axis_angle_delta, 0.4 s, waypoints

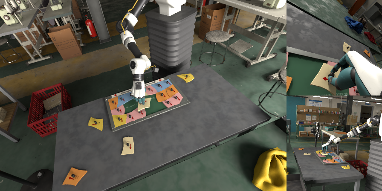R 350 -661 71, 0 0 -100, 72 -70 0, 3, tips 15 32 125, 16 56 126, 7 44 65, -10 41 59, -22 41 53. Base. Camera 845 -976 737, -58 38 -72, 65 75 -13

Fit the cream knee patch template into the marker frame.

position: -1.1 2.4 0.1; rotation: 0.01 0.00 -1.00 26.4; gripper: 0.0; thumb: 0.1 0.8 -0.2; index: 0.2 -0.9 -0.2; middle: 0.0 0.0 0.0; ring: 0.0 0.0 0.1; little: 0.1 -0.1 0.1
base: 0.0 0.0 0.0
